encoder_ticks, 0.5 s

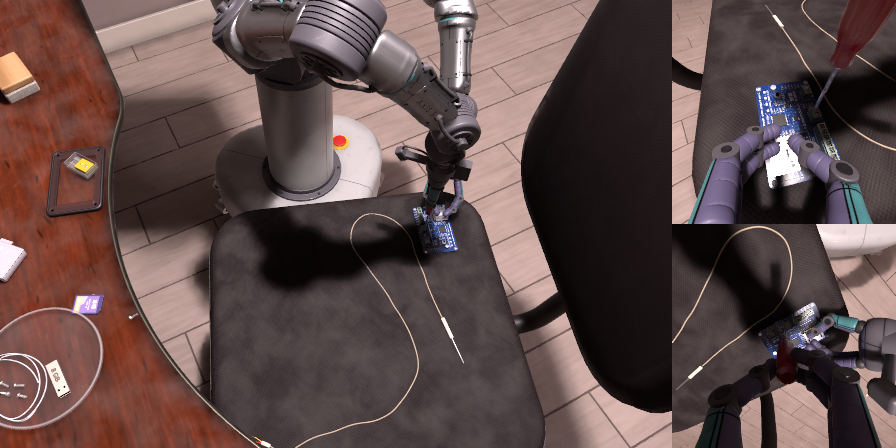R joints 136 29 12 110 -51 -39 -60, 322 -235 603, 0 1 -100, -2 100 1, 6, tips 0 -8 95, 8 10 96, -8 8 96. L joints 80 -15 51 59 -29 -6 36, 341 -193 514, 14 -76 -64, -98 -17 -1, 5, tips 0 8 96, 8 -8 96, -8 -7 97. Torso joints 21. Camera 337 -774 1344, -17 51 -85, 95 31 0
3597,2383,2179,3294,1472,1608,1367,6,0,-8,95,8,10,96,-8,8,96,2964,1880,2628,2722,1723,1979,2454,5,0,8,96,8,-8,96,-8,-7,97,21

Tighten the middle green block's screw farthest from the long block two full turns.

3616,2281,2085,3304,1649,1694,1771,0,0,11,84,8,-10,85,-8,-4,91,2958,1879,2629,2716,1723,1975,2452,6,0,8,96,8,-8,96,-8,-11,99,20
